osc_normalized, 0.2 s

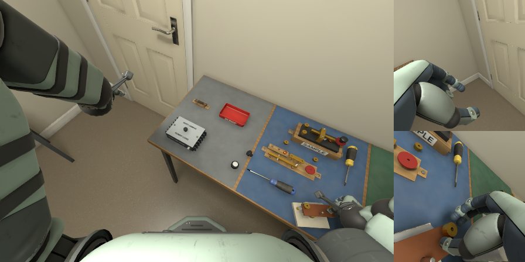R 218 -478 86, 0 0 -100, 48 -88 0, 28, tips 13 19 104, 20 59 105, 5 60 105, -8 34 55. L 540 262 330, 53 -19 -83, -56 -81 -18, 18, tips 13 -18 105, 13 -61 106, 6 -37 62, -9 -34 55. Base. Head 0 58. Camera 123 -1 746, 53 0 -85, 0 -100 0

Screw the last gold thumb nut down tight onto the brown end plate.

[0.001, -0.003, 0.001, -0.002, -0.008, 0.238, 0.32, 0.000, 0.000, 0.000, 0.000, 0.000, 0.000, 0.000, 0.000, 0.000, 0.000, 0.000, 0.000, -0.002, -0.002, 0.001, 0.000, 0.000, 0.000, 0.55, 0.000, 0.000, 0.000, 0.000, 0.000, 0.000, 0.000, 0.000, 0.000, 0.000, 0.000, 0.000, 0.000, 0.000, 0.000, 0.000, 0.000]
